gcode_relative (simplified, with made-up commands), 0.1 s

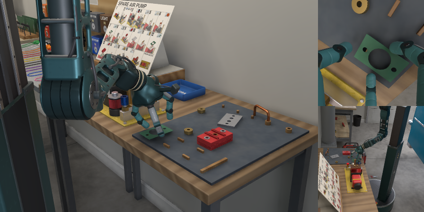R 215 284 32, 27 20 -94, -74 -58 -34, 68, tips 0 -42 153, 37 21 153, -36 21 153. Base. Camera 253 -648 468, -3 93 -38, 100 2 -3

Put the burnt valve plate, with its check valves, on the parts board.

G91 G1 X-0.7 Y1.3 Z10.1 A0.0 B0.0 C0.0 S68.1
